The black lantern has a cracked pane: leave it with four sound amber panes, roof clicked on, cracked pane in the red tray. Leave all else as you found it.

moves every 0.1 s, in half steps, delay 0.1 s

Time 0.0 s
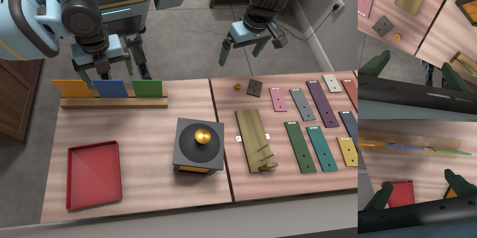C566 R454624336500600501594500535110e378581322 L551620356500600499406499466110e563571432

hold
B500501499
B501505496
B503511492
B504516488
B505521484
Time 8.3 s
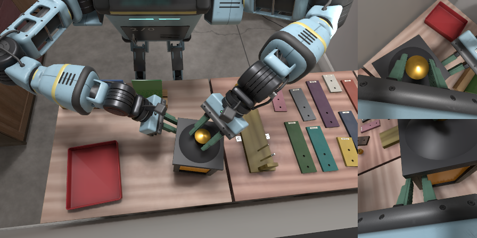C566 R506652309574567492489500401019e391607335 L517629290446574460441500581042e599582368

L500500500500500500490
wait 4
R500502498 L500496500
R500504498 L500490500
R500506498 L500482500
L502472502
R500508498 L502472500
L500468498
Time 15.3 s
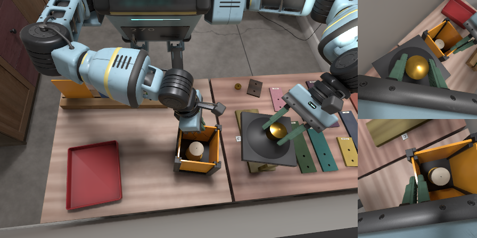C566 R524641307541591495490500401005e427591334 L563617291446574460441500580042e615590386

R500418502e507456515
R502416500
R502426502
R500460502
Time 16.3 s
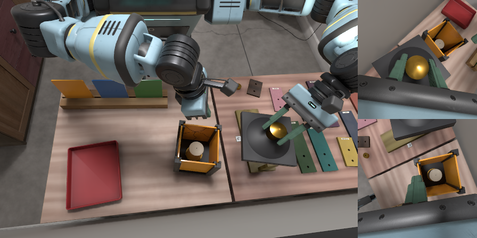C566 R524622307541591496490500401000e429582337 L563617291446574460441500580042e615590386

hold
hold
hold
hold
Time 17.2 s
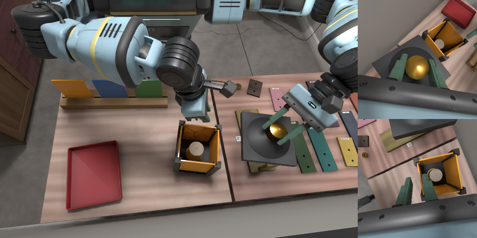C566 R524627307541591496490500401022e429584336 L563617291446574460441500580042e615590386

R498564500
R500566500
R500562498
R498556500
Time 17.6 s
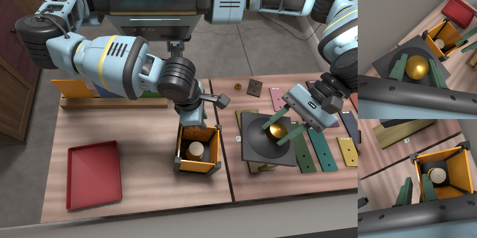C566 R524641307541591496490500401022e428590334 L563617291446574460441500580042e615590386

R498546500
R500536500
R500526500
R502516500
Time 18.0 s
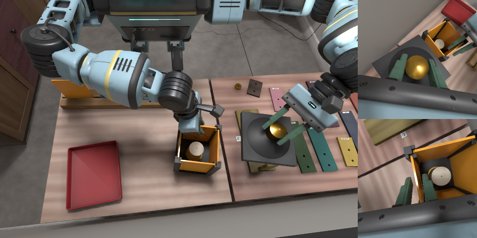C566 R524649307541591496490500401022e427595333 L563617291446574460441500580042e615590386

R500508500
hold
hold
R500498500500500500478
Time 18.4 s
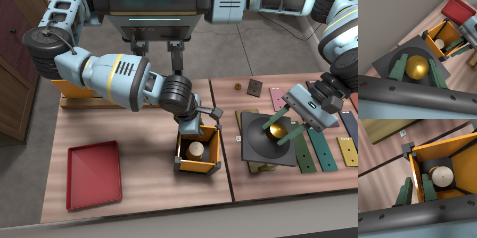C566 R524651307541591496490500401022e427595333 L563617291446574460441500580042e615590386

hold
hold
hold
hold
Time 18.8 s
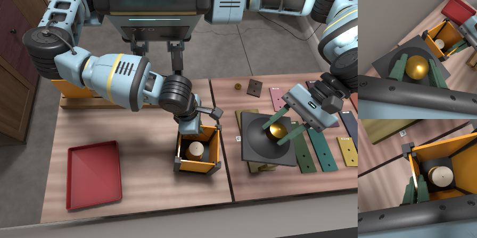C566 R524651307541591496490500401004e427595333 L563617291446574460441500580042e615590386

hold
R500488500
R500474500
R500454500
R500436500e501464510
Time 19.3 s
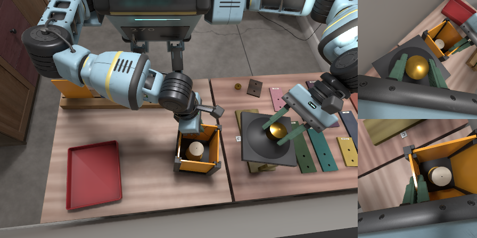C566 R524645307541591496490500401004e427593333 L563617291446574460441500580042e615590386

R498424502
R500416502
R500414500
R500416500
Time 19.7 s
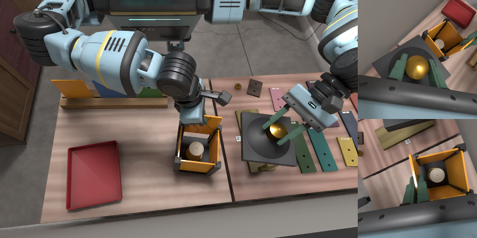C566 R523625307541591496489500401004e429584336 L563617291446574460441500580042e615590386

R500424502
R500432502
R500448500
R498468498
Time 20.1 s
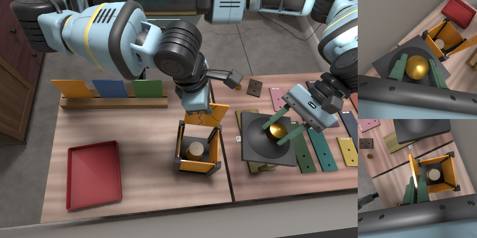C566 R523613307541591496489500401004e431578339 L563617291446574460441500580042e615590386

R486484495498498498500
R471496488494498500500
R446500476490496499500
R426500467488494499500e432498495
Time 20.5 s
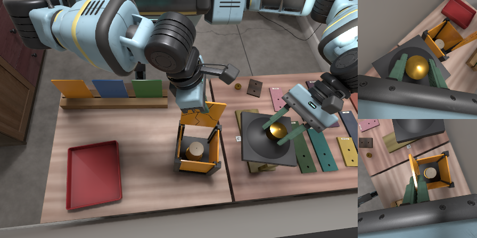C566 R517611304542591492491496400004e425578338 L563617291446574460441500580042e615590386

R413502460486492499500e418502498
R407502459486492499500e416508500
R405504459484492499500e418512502
R407506459484492501500e421516506
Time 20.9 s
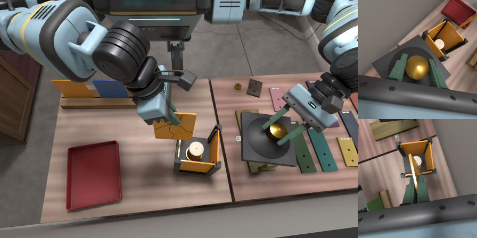C566 R497612295543589485497484401004e406579338 L563617291446574460441500580042e615590386

R409510459484492501500e423518510
R409514457484492499500e425522513
R411524459484492499500
R411532459484492499500
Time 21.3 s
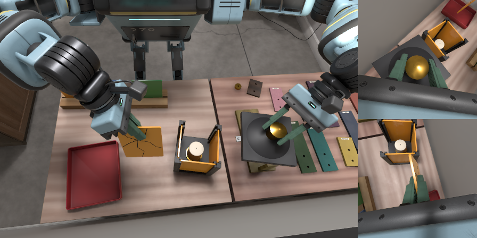C566 R477616286545586477503472404004e390585341 L563617291446574460441500580042e615590386

R415538462482490499500
R418544464482490501500
R422552464484492501500
R426558467484492499500
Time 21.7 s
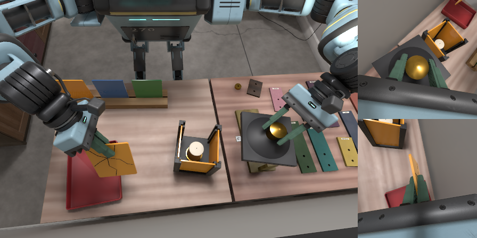C566 R459626277547582469510460409004e376594345 L563617291446574460441500580042e615590386

R428562467484492499500e450540524
R430562469484492499500e454540525
R436560471484494499500e460540525
R442558474486494499500e471536518
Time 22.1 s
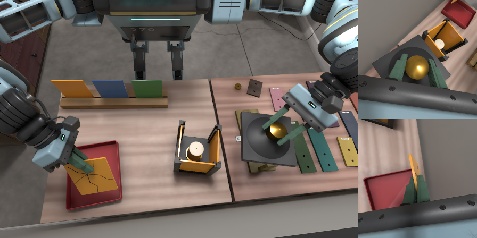C566 R442641269550577461515448416004e366603350 L563617291446574460441500580042e615589386

R457542479490496499500
R473528488494498500500
R486510495496498500500
hold
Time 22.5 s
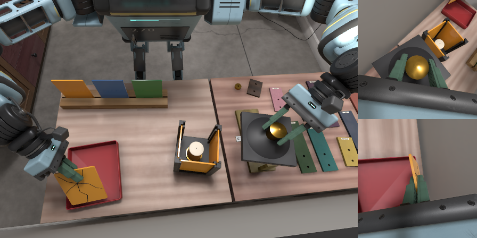C566 R437647267552575459517444419004e363608352 L563617291446574460441500580042e615590386

hold
hold
R504506502
R508514505
R510524505498502502500
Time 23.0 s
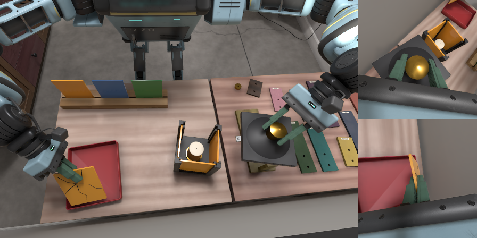C566 R437648268551575459517444419004e363608352 L563617291446574460441500580042e615590386

R508532505
R506536504
R502532502
R502524502
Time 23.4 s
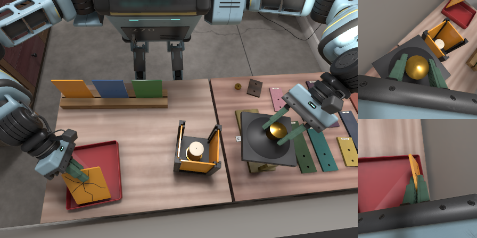C566 R439655268551575458516444419004e363611352 L563617291446574460441500580042e615590386

R500516500500500500515
R500506500
hold
hold
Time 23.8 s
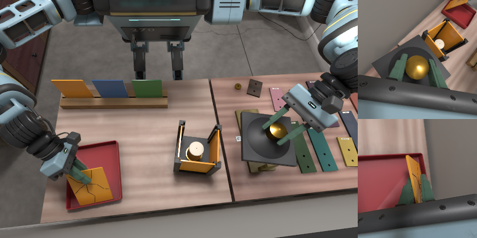C566 R439658268551575458516444419019e363612352 L563617291446574460441500580042e615590386

R500502502500500500525
R498508506
R497514514
R494524522
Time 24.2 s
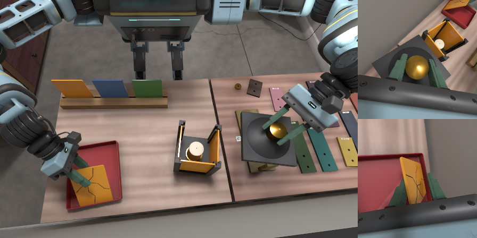C566 R439659269550575458516444419044e362613353 L563617291446574460441500580042e615590386

R494534530
R494538534
R494538534e483504519
R494536534
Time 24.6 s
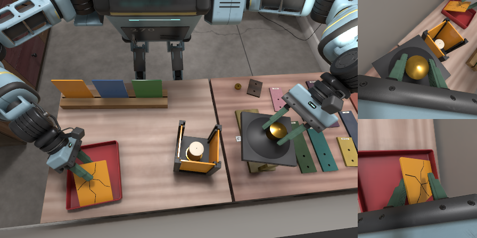C566 R437666276551575458516444419044e358615357 L563617291446574460441500580042e615590386

R494528530
R494524530
R494514528
R496506522
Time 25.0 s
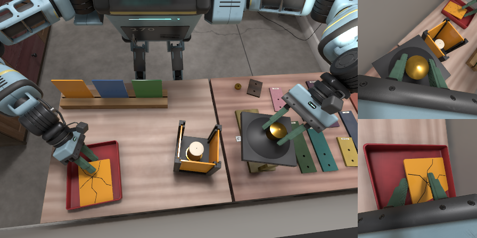C566 R436672282551575458516444419044e354616360 L563617291446574460441500580042e615590386

R497502514
hold
hold
hold
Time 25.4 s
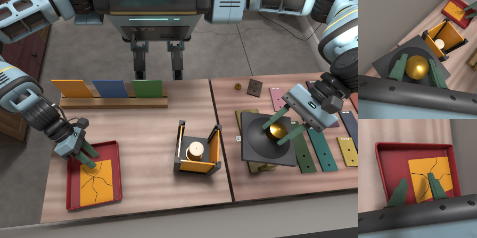C566 R435673285551575458516444419044e354616362 L563617291446574460441500580042e615589386

R500484504504502500500
R497464508508502503500
R493440518514504503500
R490422529520504501497
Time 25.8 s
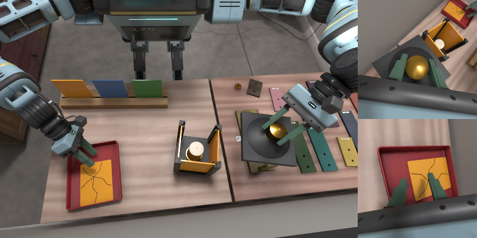C566 R435665287549578461515449415044e353613362 L563617291446574460441500580042e615589386

R482416549524506502500
R477422565526506502500e480464529
R470432578524506502500e475470538
R466444588524504504500e473480546 Le500498502
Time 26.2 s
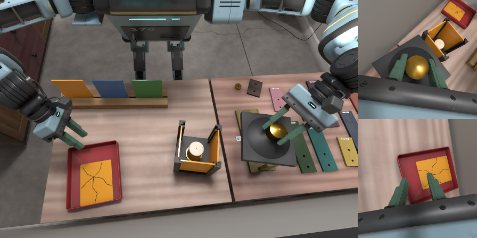C566 R430648300546585474512465407041e349606368 L563617291446574460441500580042e615589386

R463454594526504504500e472490548
R463462598526506502500e472494554
R462468602524506502500
R460476603524506502500
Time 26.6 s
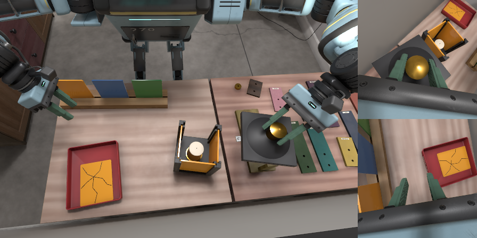C566 R422639321544589487508482402041e342605380 L563617291446574460441500581042e615589386

R460484601524506502500
R463492594522504504500
R473498572518502503500
R483500547512502501500
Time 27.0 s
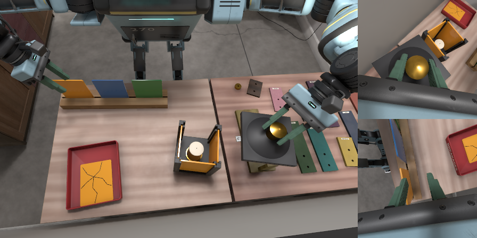C566 R414636341542591500505497400041e338607393 L563617291446574460441500581042e615589386

R492500522506502500500
hold
R500502500502500500500
hold
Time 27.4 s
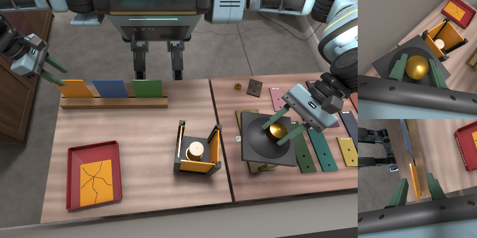C566 R413636343542591502504500400041e337608395 L563617291446574460441500580042e615589386

hold
hold
R498510506498500500481
R495524512498500498500
R495540514
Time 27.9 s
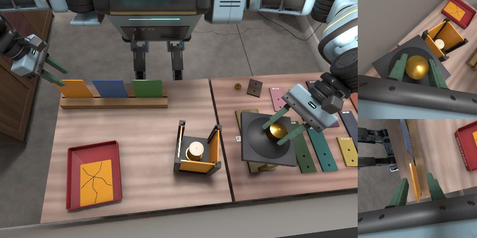C566 R413638344542591501504500400025e337609397 L563617291446574460441500580042e615589386

R495552514498502498500
R495552510
R498548506
R500534502
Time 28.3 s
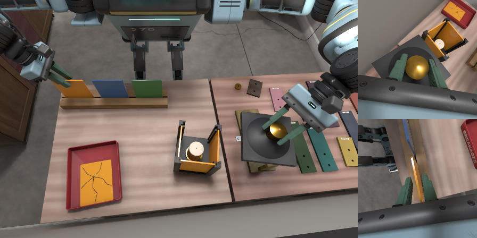C566 R412649347543590500503499400022e336612403 L563617291446574460441500580042e615589386

R500522500
R500510500
hold
hold
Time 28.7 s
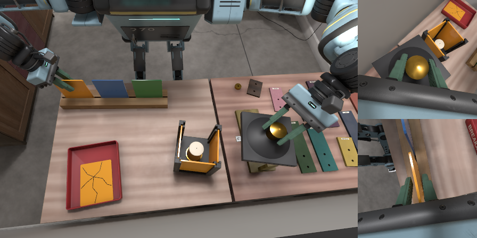C566 R412653347543590500503499400022e336612403 L563617291446574460441500580042e615589386

R500500500500500500478
hold
hold
hold
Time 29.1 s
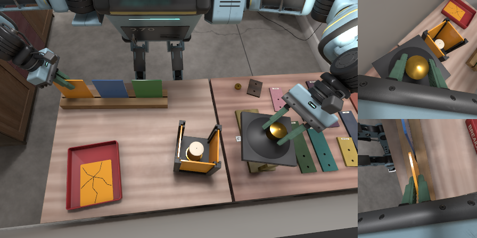C566 R412653347543590500503499400004e336612403 L563617291446574460441500580042e615589386

hold
hold
R500486500
R498470500
R500446500
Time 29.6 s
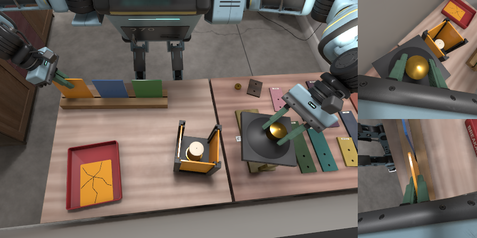C566 R412650347543590501503499400004e336612403 L563617291446574460441500580042e615589386

R502428500
R506414498
R516414495
R537426487e516468445
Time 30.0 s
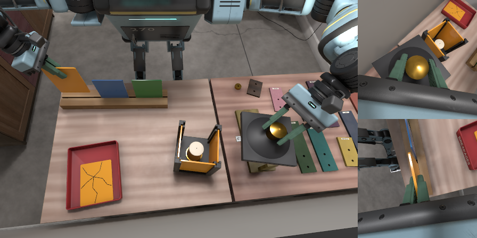C566 R413632346543590500503499400004e337608397 L563617291446574460441500580042e615589386

R556438480500502500500e521458433
R574456473500504500500e532454422
R586474470e540456417
R593482467500504498500e548456417
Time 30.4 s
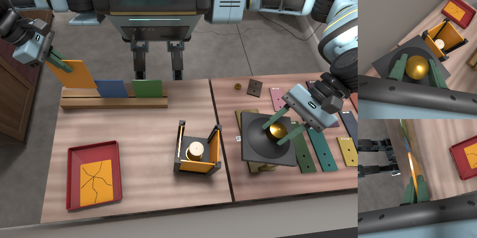C566 R429622341543590500502499400004e344599379 L563617291446574460441500580042e615589386

R595484467e552460422
R595484467498504500500e562458422
R595484465e568460427
R595486465500504500500e571462433
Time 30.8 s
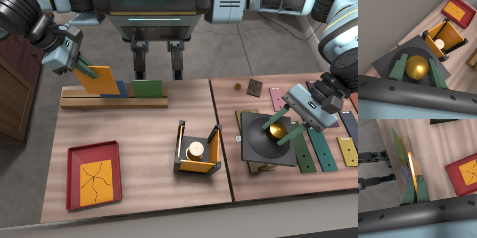C566 R450619333543590499499499400004e357589362 L563617291446574460441500580042e615589386

R595486467
R595484467500504500500
R595484467498504500500
R595484467498504498500e583474458
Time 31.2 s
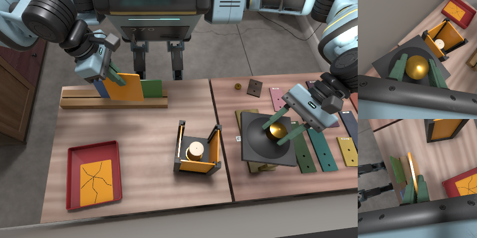C566 R471616326542591498496500400004e376582349 L563617291446574460441500580042e615589386

R595484467500504498500e587474464
R593486467500504500500e591476469
R593486467e592482473
R591488467498504500500e592486479
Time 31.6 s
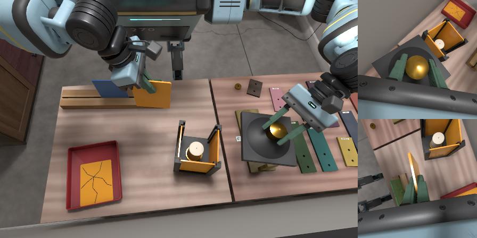C566 R492613319542591497494500400004e396577342 L563617291446574460441500580042e615589386

R589492466e592492483
R589494468500504498500e591498487
R587498468500504498500e591500493
R578502470
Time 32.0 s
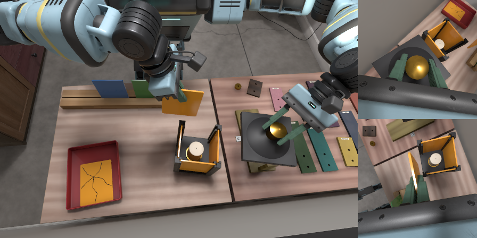C566 R514612311542591496491500400004e417576339 L563617291446574460441500580042e615589386

R568502475498502500500
R549504482
R531504486500502500500
R513502493
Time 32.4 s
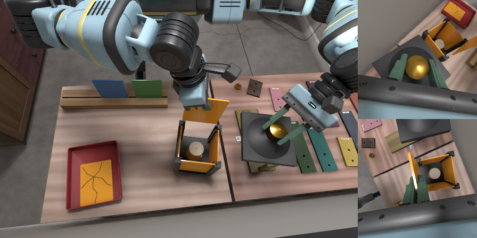C566 R523613307542591496490500401004e430578339 L563617291446574460441500580042e615589386

hold
R498498500
hold
hold
R498502498500500498500
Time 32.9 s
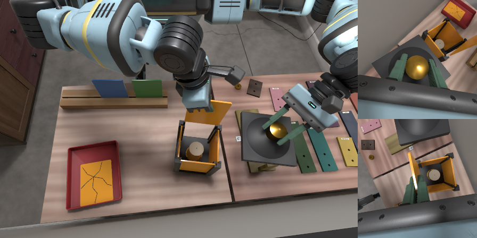C566 R524613307542591496489500401004e431578339 L563617291446574460441500580042e615589386

R496506496500502498500
R496508496500502498500
R498508496
R498508498
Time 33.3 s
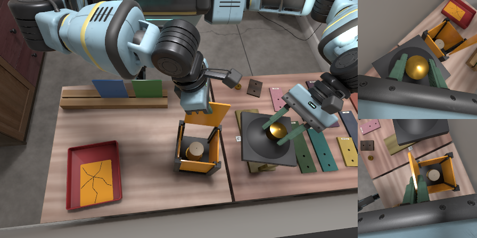C566 R523615306543590495489500401004e430579338 L563617291446574460441500580042e615589386

R500508500
R500508502
R500510502
R500510504
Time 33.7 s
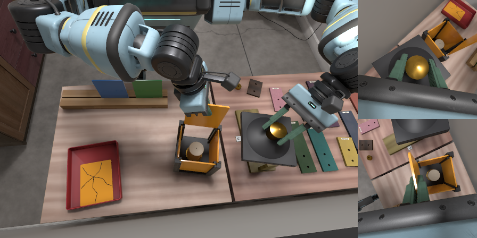C566 R523617306543590495489500401004e429580338 L563617291446574460441500580042e615589386

R500508504
R500508502
R500508500
R500506500
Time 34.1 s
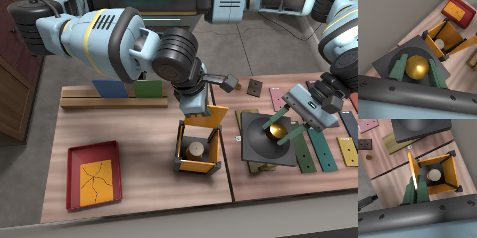C566 R523619307543590495489500401004e429581337 L563617291446574460441500580042e615589386

R500502500
R500500500
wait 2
R500512500
R500526500
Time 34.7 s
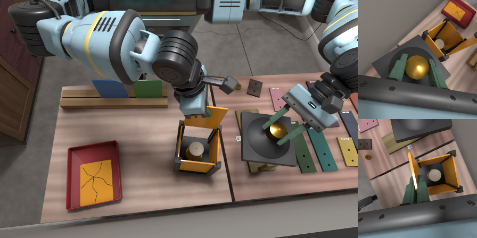C566 R523620307543590495489500401004e428581337 L563617291446574460441500580042e615589386

R498546500
R498562500
R498570500
R500570500502500500500
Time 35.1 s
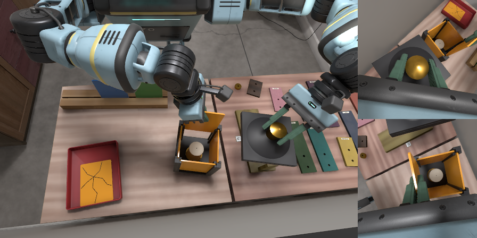C566 R523631307543590495489500401004e427587335 L563617291446574460441500580042e615589386

R500570500
R500566502e494524494
R498556502
R500542500
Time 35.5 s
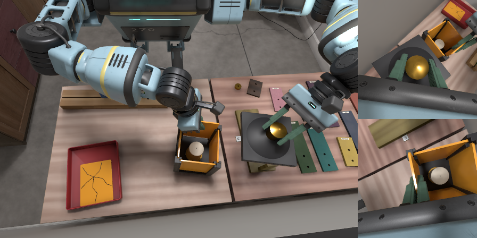C566 R523646307543590496489501401004e426593333 L563617291446574460441500580042e615589386

R500526500
R500514500
hold
hold
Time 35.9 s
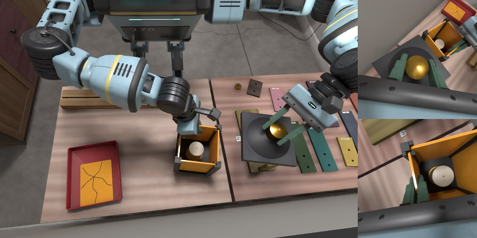C566 R523652307543590496489501401004e426595333 L563617291446574460441500580042e615589386

hold
R500502500500502500519
hold
R500500502
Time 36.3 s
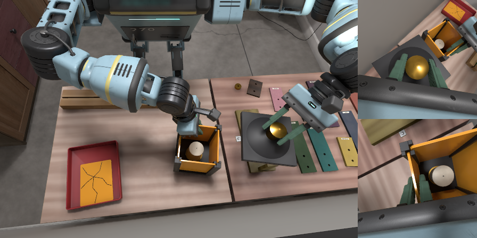C566 R523652307543590496488501401023e426595333 L563617291446574460441500580042e615589386

hold
R500492500
R500480500
R496464500500500498500 L488500499
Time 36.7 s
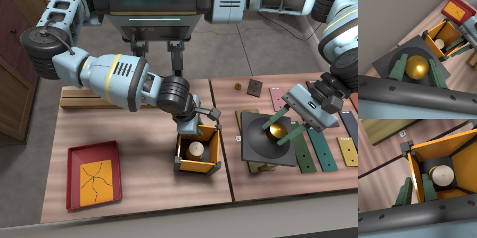C566 R523649307543590496488501401023e426594333 L563617291446574460441500580042e615589386

R490444501500500496500 L468502500
R474438502499498492540 L444504498
R452442500497498486540 L420506494
R432456501497500480540 L404508493
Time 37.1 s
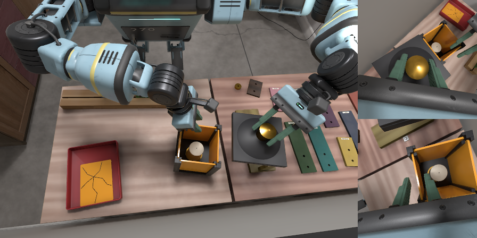C566 R516636307550586495488501401051e417590333 L549619290446574460441500580042e612587382

R418472500498500476500 L398510495
R414482502496500476500e378518519 L402510497
R418484502496498476500e388520526 L410510499
R434486503497498480500e412524526 L420510502e468488468
